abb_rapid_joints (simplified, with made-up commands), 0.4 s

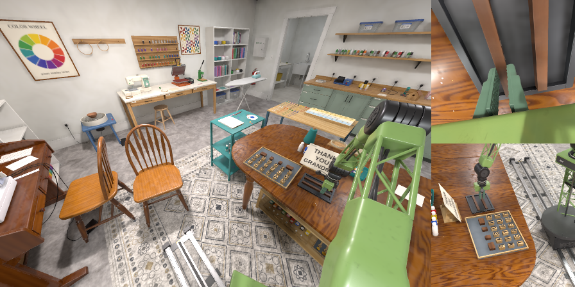R joints 16 57 99 0 24 -84, 865 -227 11, 0 0 -100, 93 -37 0, 15. Torso joints 702. Base. Camera 21 228 879, 75 31 -59, 38 -93 0
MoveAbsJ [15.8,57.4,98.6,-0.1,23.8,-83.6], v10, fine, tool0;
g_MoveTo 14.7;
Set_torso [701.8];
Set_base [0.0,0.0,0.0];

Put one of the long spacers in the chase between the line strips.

MoveAbsJ [15.7,57.4,98.6,-0.1,23.8,-83.6], v10, fine, tool0;
g_MoveTo 29.7;
